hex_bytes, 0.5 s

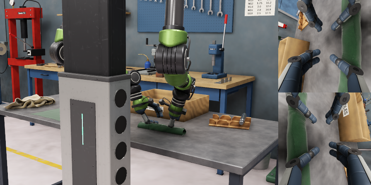R 166 413 1594, 0 66 75, 41 -69 60, 24, tips 0 -22 145, 12 20 147, -12 19 147. L 90 414 1644, 70 66 28, -41 69 -60, 25, tips 0 22 146, 12 -19 147, -12 -20 146. Base. Camera 458, 0 17 99, 100 0 0

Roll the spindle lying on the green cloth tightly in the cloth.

8858726D4800800800CB180083B7FC80080080080080080088D7836DC800800800CE18007D27EF800800800800800800800800800
